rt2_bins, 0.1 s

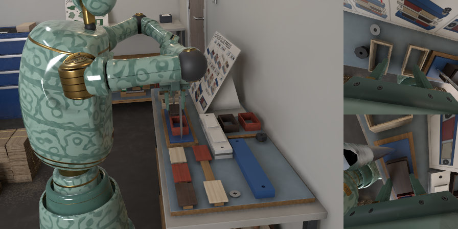R 405 28 78, 0 0 -100, 100 -1 0, 47. L 412 225 76, 0 -1 -100, -1 -100 1, 66. Base. Camera 279 -1198 572, 8 92 -39, 99 -11 -5

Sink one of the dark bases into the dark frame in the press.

0 128 128 128 128 128 128 123 128 128 128 128 128 128 102 128 128 128
